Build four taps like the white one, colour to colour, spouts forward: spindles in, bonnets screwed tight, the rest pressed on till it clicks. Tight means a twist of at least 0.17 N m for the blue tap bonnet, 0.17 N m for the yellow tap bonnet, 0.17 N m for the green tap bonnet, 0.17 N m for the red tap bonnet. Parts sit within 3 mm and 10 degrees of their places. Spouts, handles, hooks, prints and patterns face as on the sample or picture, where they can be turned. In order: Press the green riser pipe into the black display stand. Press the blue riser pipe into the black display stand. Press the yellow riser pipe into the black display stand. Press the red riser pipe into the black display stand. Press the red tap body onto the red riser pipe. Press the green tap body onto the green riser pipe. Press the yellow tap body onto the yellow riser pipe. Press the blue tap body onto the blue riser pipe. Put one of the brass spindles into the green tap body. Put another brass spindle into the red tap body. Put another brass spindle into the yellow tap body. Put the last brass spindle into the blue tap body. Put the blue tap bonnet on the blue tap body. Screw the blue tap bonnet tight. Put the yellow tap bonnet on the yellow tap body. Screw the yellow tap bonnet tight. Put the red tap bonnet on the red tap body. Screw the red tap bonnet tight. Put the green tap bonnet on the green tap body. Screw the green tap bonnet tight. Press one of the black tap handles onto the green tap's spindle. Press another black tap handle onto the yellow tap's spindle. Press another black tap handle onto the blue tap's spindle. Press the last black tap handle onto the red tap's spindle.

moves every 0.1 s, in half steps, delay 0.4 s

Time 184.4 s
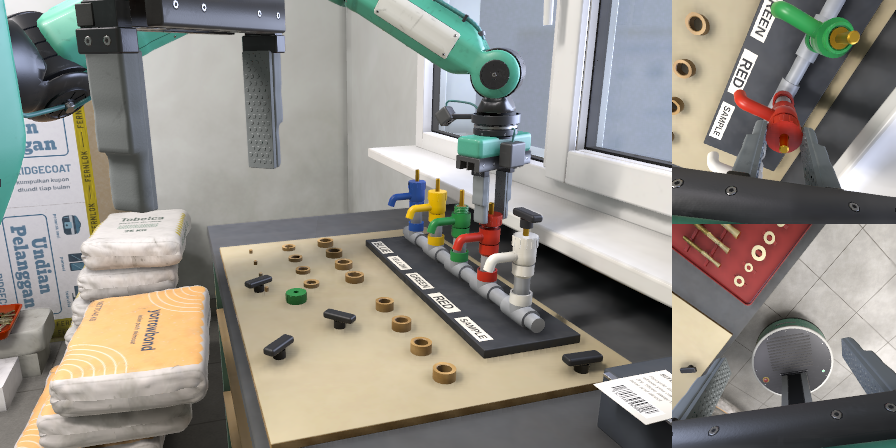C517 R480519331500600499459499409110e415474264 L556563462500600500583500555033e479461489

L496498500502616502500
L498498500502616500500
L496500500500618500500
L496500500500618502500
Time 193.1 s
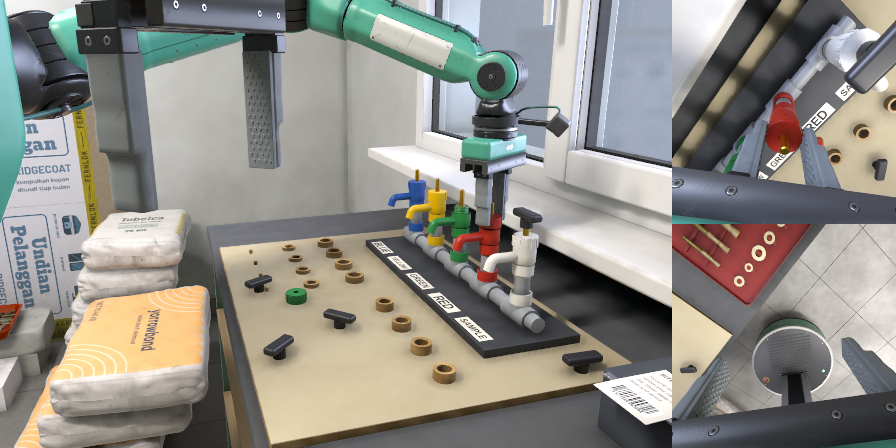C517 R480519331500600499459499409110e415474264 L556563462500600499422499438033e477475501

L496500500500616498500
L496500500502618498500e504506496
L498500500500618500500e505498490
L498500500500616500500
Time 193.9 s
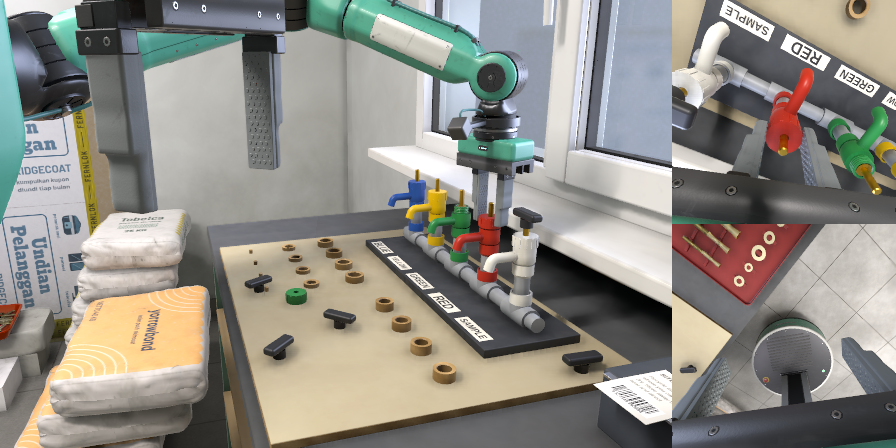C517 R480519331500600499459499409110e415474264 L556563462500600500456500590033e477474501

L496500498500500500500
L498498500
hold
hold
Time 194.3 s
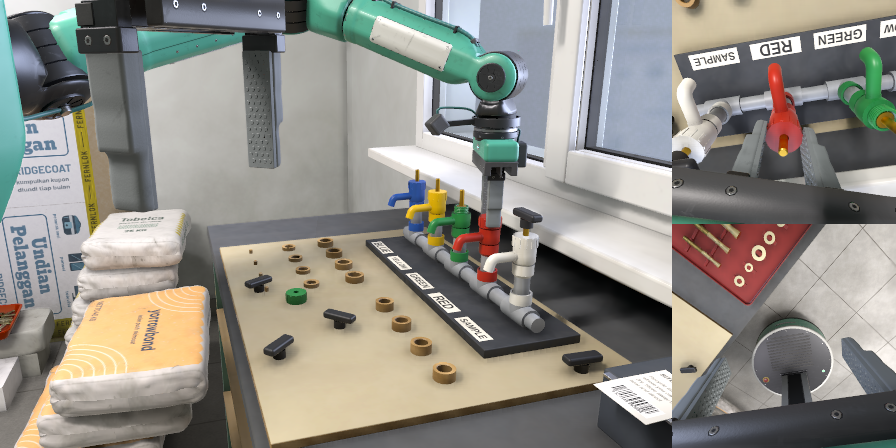C517 R480519331500600499459499409110e415474264 L556563462500600500507500600033e477476502

hold
L498498500500500500500
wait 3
L496498500500500500510
hold
hold
L498496498500468498500
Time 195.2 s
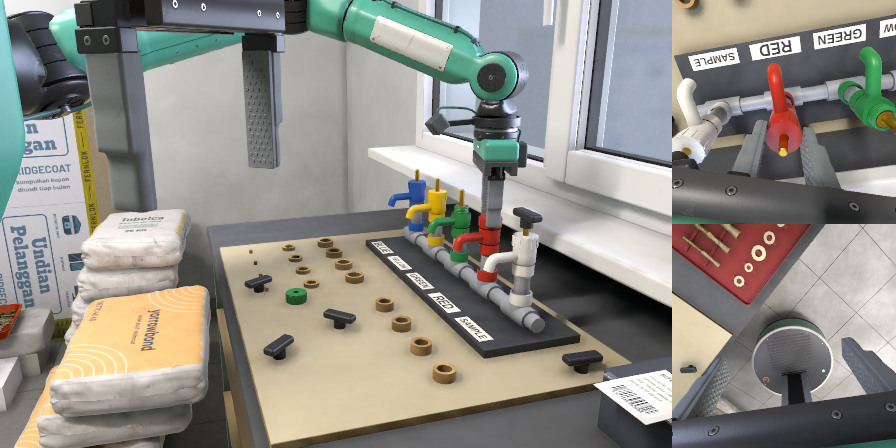C517 R480519331500600499459499409110e415474264 L556563462500600500507500600033e477476502

L496496498500422498500
L496498498500394500500
L496498500500386500500
L498498500500384500500
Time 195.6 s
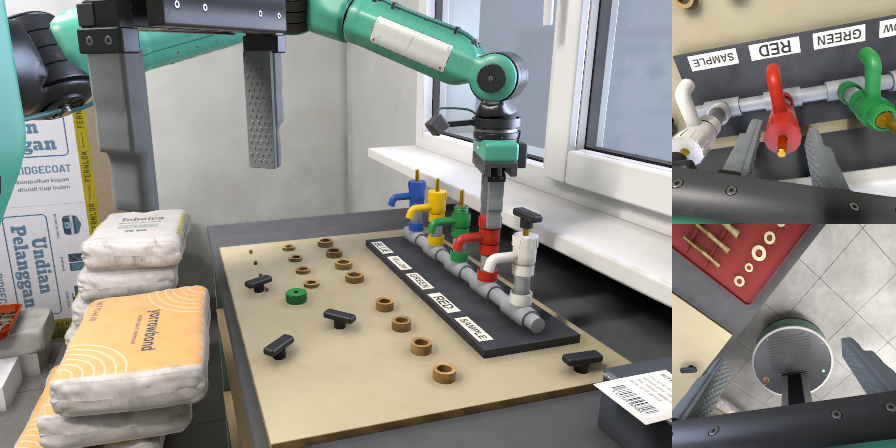C517 R480519331500600499459499409110e415474264 L556564462500600500507500600043e477476502

L498496498500384498500
L498496498500384498500
L496496500500384500500e508480475
L496496500498386500500
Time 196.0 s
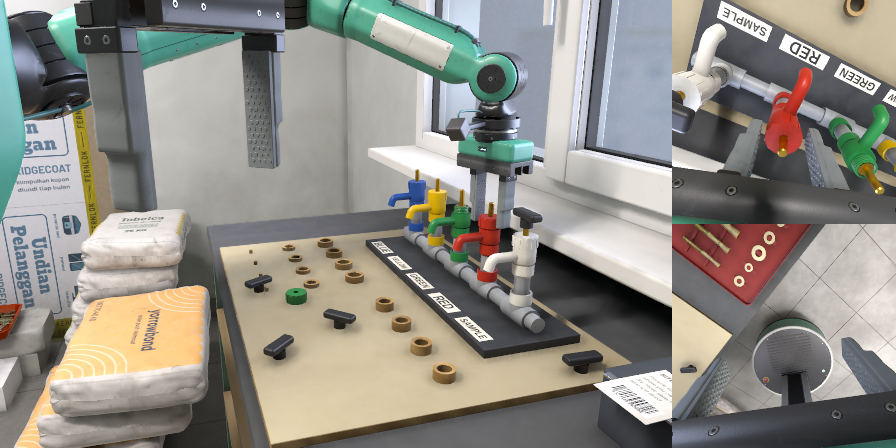C517 R480519331500600499459499409110e415474264 L556564462500600500440500580043e477473500

L498496500498386500500
L498496500500384500500e509480471
L498496500500384500500
L496496498500386498500e507478469
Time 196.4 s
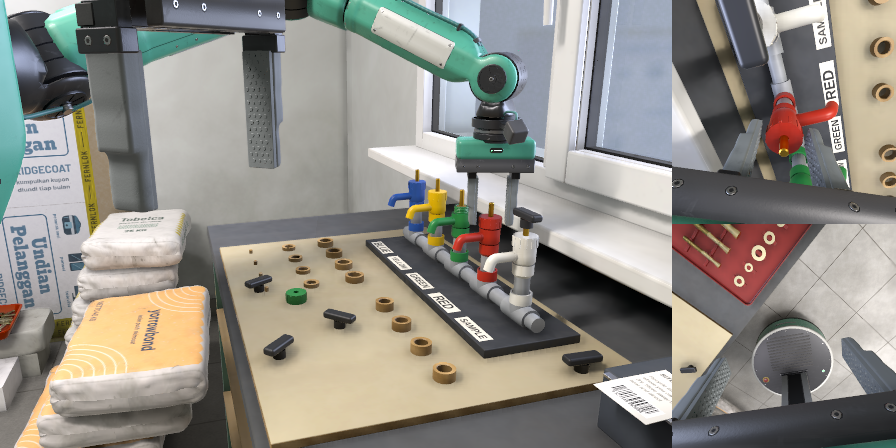C517 R480519331500600499459499409110e415474264 L556564462500600500400500503043e478469497

L496496500500386500500
L498494500498384500500e506492480
L498498500498384498500e505500490
L496500500500386500500e505502490
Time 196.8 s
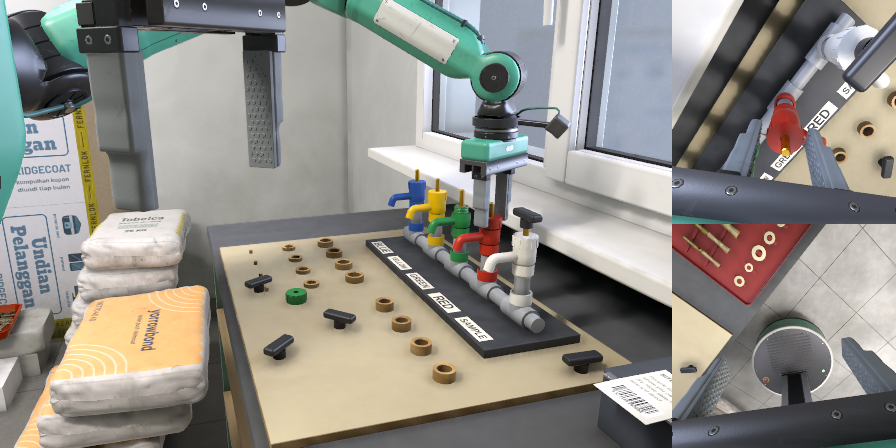C517 R480519331500600499459499409110e415474264 L556564462500600500434500425043e479464493

L496496498500386500500e507506495
L496496498500384500500e504508500
L496498500498384500500e504506496
L498498502498386498500e504506496
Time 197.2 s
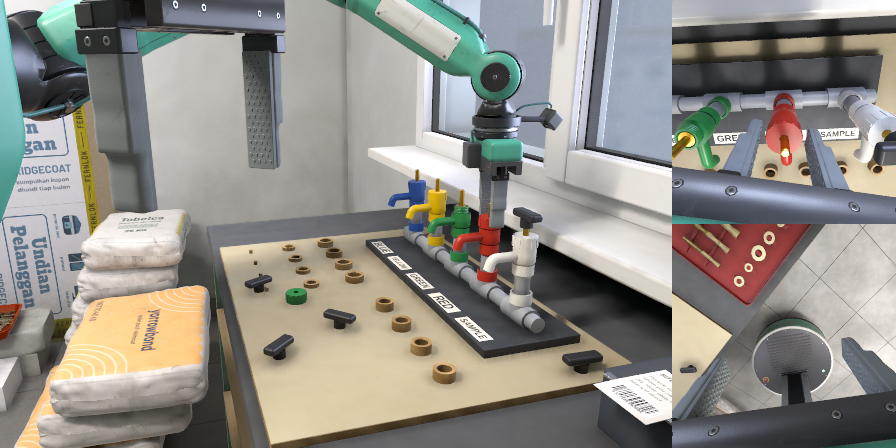C517 R480519331500600499459499409110e415474264 L556564462501600500516500401043e479461489

L498496500500386498500e504504496
L496496498500384500500e505502492
L496498498498384500483e504506496
L496498500498416498500
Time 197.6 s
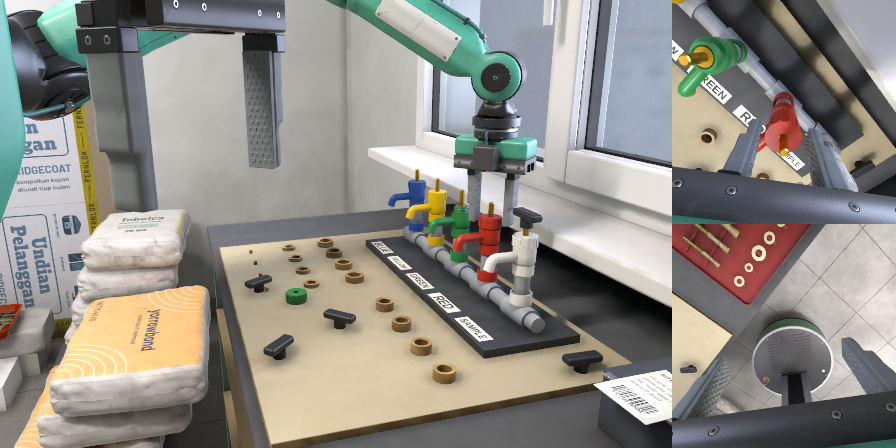C517 R480519331500600499459499409110e415474264 L556564462500600500586500450043e479461489

L498496500500462498500
hold
L498498500500500500493
L498498500500530500500
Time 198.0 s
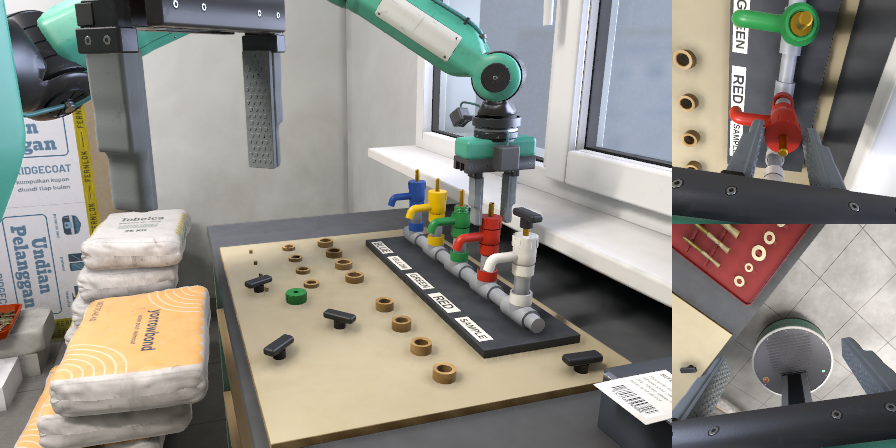C517 R480519331500600499459499409110e415474264 L556564462500600500594500534033e479461489

L498498500500574500504
L498498500500600500500
L498498500502606500500
L498498500502608500500
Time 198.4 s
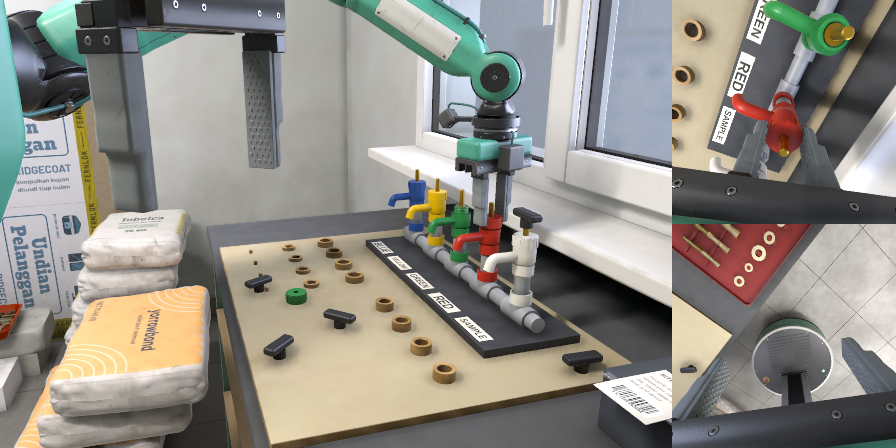C517 R480519331500600499459499409110e415474264 L556564462500600500587500550032e479461488

L496498500500608500500
L496500500500606500500
L496500500502606500500
L496500500502608500500
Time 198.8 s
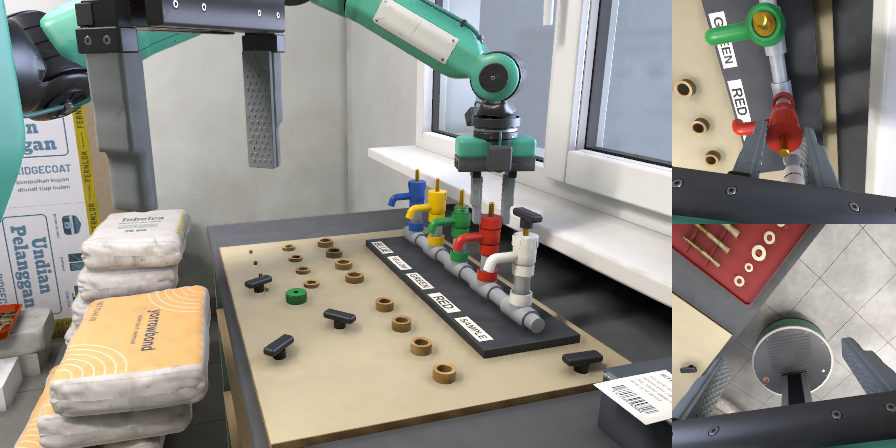C517 R480519331500600499459499409110e415474264 L556564462500600500599500485032e479465494

L496500500502608502500
L496500500502608502500
L496500500502608500500
L496500500502608500500
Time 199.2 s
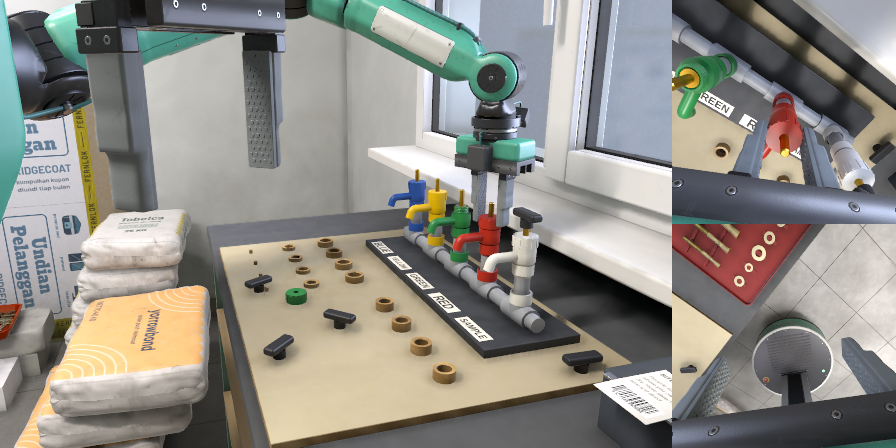C517 R480519331500600499459499409110e415474264 L556564462501600500556500417032e478470498

L496500500502606500500e507498489
L496500500502606500500
L498500500504608500500
L498500500502608500500e507496487
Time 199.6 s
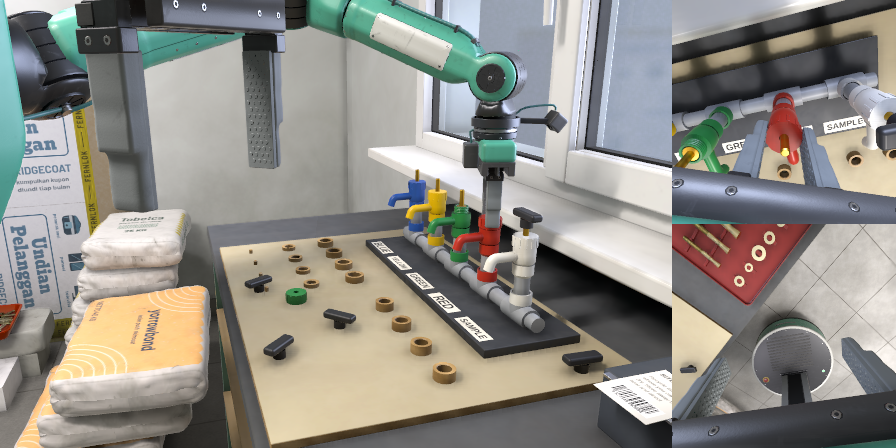C517 R480519331500600499459499409110e415474264 L556564462501600499477499403032e477474501

L498500500502608498500
L496500500502608498500
L498500500502608498500e505500492
L498500500500608498500e505492488
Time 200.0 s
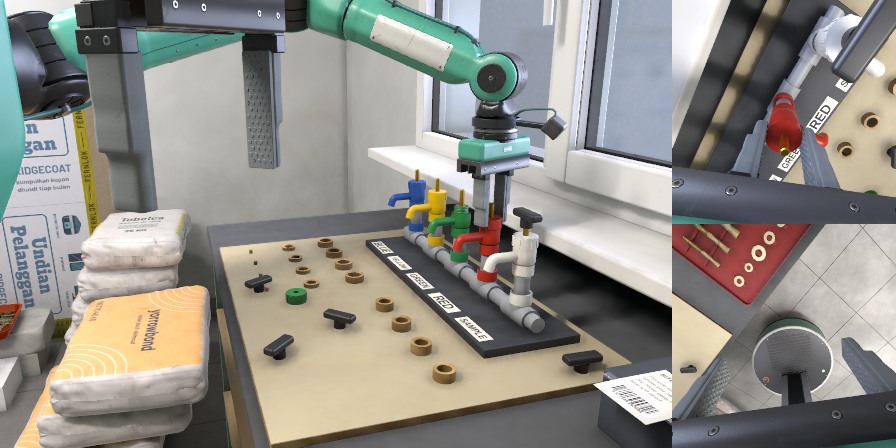C517 R480519331500600499459499409110e415474264 L556564462500600499413499450032e477475501

L498500500500606498500
L498500500500596498500e505502494
L498500500500582498500
L498500498500572498500e505502494
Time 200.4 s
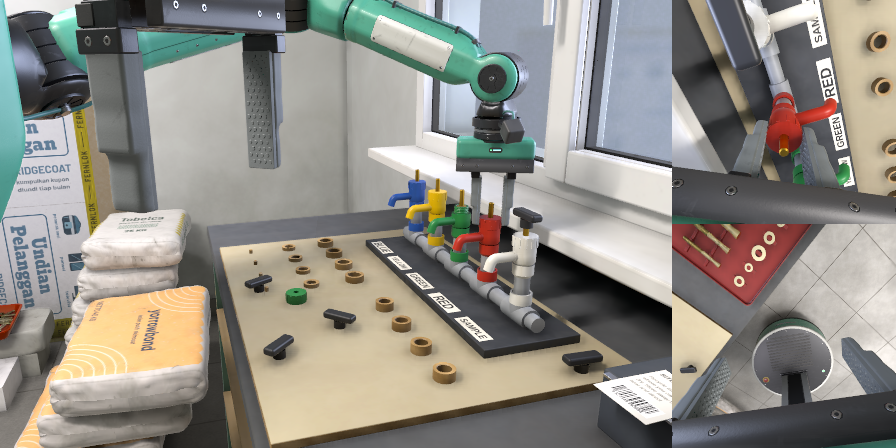C517 R480519331500600499459499409110e415474264 L556564462499600500405500530032e478475501

L496500498500568498500
L496500500500552500500
hold
L498500500500508500500
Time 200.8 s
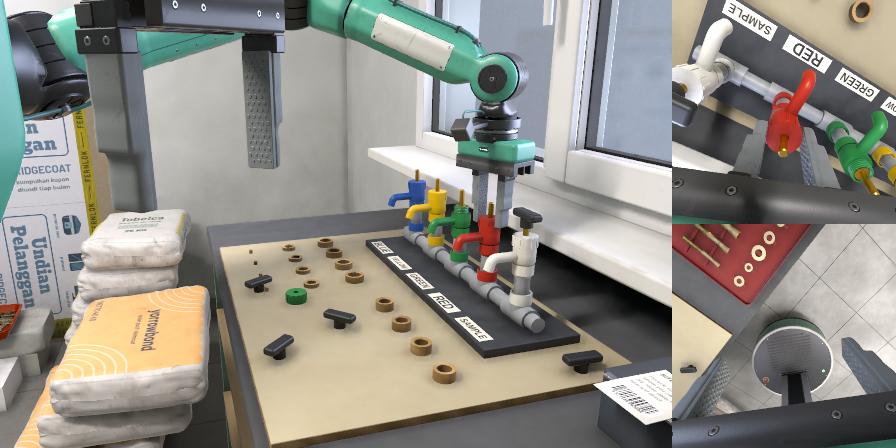C517 R480519331500600499459499409110e415474264 L556564462500600500449500586032e478474500

hold
L498498500500500500500
hold
hold
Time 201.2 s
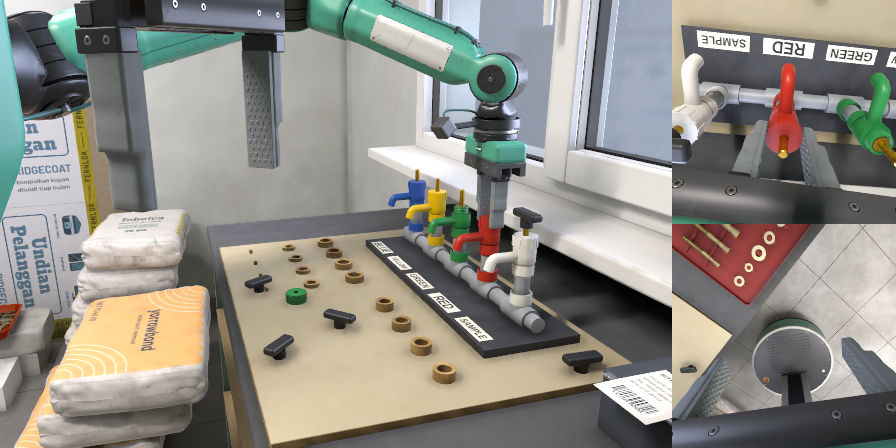C517 R480519331500600499459499409110e415474264 L556564462500600500480500598032e478475501

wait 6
L498498500500500500511
hold
hold
L496496498
L496486498500502498500
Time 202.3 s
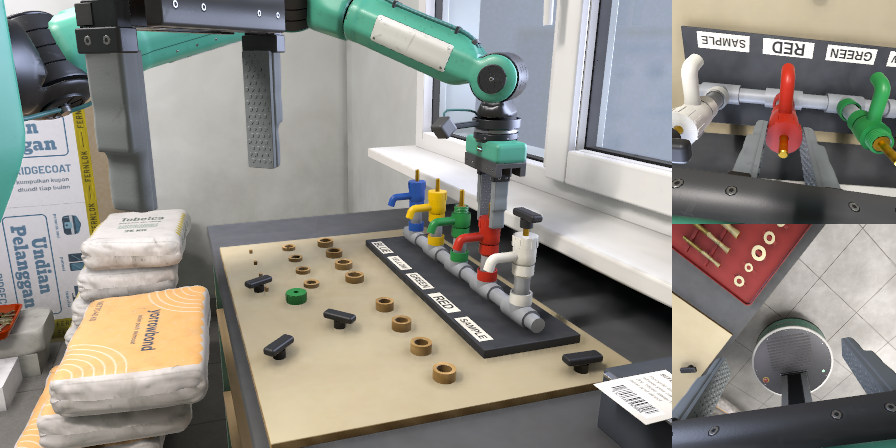C517 R480519331500600499459499409110e415474264 L556564462500600500481500598032e478475501

L496462498
L490444499
L472446501500498500500
L445468505500494500500
